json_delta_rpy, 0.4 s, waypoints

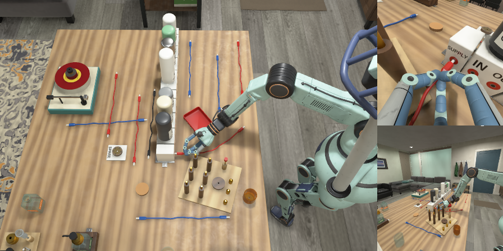R 472 489 46, 15 87 -46, 88 -33 -33, 0, tips 0 -7 145, 4 4 142, -8 7 146. Base. Camera -39 936 1469, 37 -34 -87, -68 -74 0

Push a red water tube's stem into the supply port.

{"arm": {"position": {"x": 8.5, "y": 7.4, "z": 2.2}, "rotation": {"roll": 0.0, "pitch": -0.1, "yaw": -0.1}, "thumb": {"thumb_x": 0.0, "thumb_y": 12.1, "thumb_z": -7.5}, "index": {"index_x": -5.5, "index_y": -4.9, "index_z": -4.1}, "middle": {"middle_x": 16.0, "middle_y": -11.0, "middle_z": -13.0}}}
